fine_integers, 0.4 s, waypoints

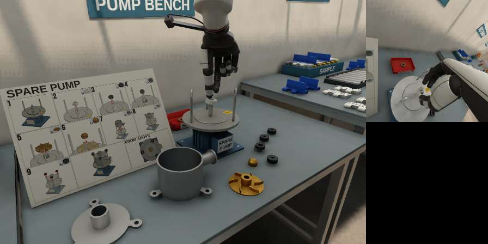R 639 93 209, -1 -1 -100, 44 -90 0, 34, tips 21 39 176, 33 94 178, 9 94 178, -14 57 94, -30 55 84. Base. Camera 215 708 426, 61 -68 -41, -75 -66 -1
63918,9286,20880,30529,7142,-132,3376,2135,3891,17645,3333,9419,17779,878,9374,17760,-1376,5708,9365,-3019,5523,8431,0,0,0

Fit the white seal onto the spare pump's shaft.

63906,9491,20691,30530,7140,-134,1993,2146,4514,17649,3332,8692,17779,876,8801,17762,-1380,5715,9386,-2966,5490,8437,1,0,1
